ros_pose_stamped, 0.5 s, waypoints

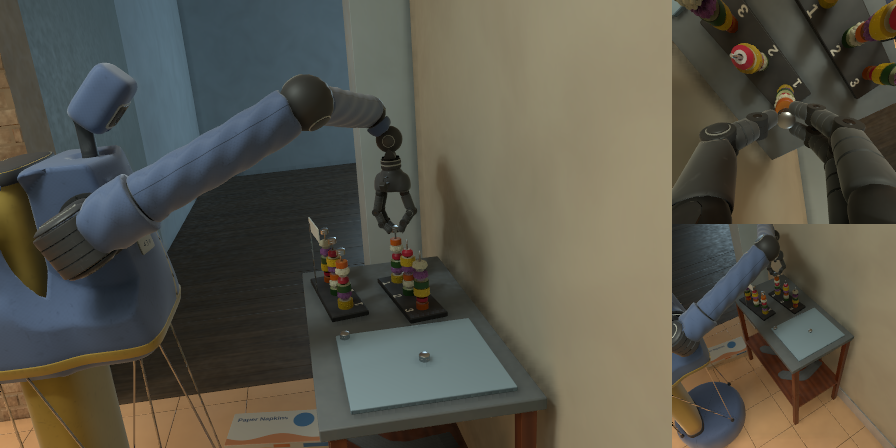R 821 209 200, 1 -1 -100, -83 56 -1, 13, tips 0 -19 177, 15 15 178, -15 18 178. Base. Camera 556 -1371 736, 5 95 -31, 99 -8 -9
pose: {position: {x: 0.8211, y: 0.2089, z: 0.2004}, orientation: {x: -0.471, y: 0.882, z: -0.005, w: 0.001}}
gripper: {position: 0.0131}
thumb: {thumb_x: 0.0000, thumb_y: -0.0188, thumb_z: 0.1767}
index: {index_x: 0.0152, index_y: 0.0154, index_z: 0.1779}
middle: {middle_x: -0.0152, middle_y: 0.0182, middle_z: 0.1780}
base: {forward: 0.0000, left: 0.0000, turn_left: 0.000}

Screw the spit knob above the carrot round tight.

pose: {position: {x: 0.8186, y: 0.2083, z: 0.1988}, orientation: {x: 0.000, y: 1.000, z: -0.004, w: 0.002}}
gripper: {position: 0.0000}
thumb: {thumb_x: 0.0000, thumb_y: -0.0083, thumb_z: 0.1727}
index: {index_x: 0.0152, index_y: 0.0075, index_z: 0.1751}
middle: {middle_x: -0.0152, middle_y: 0.0095, middle_z: 0.1750}
base: {forward: 0.0000, left: -0.0001, turn_left: -0.001}
